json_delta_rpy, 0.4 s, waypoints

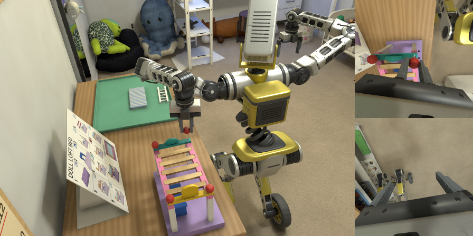R 320 -338 221, 0 0 -100, 0 -100 0, 110. L -175 385 241, 0 0 -100, -27 -96 0, 25. Base. Camera -983 565 913, 79 -14 -60, -24 -97 -8

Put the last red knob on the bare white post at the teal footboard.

{"right": {"position": {"x": 0.1, "y": 0.0, "z": -0.1}}, "left": {"position": {"x": -1.9, "y": -0.7, "z": -3.6}, "rotation": {"roll": 0.0, "pitch": 0.2, "yaw": 0.0}, "grip": 0.00}, "base": {"forward": 0.4, "left": 0.0, "turn_left": 0.0}}
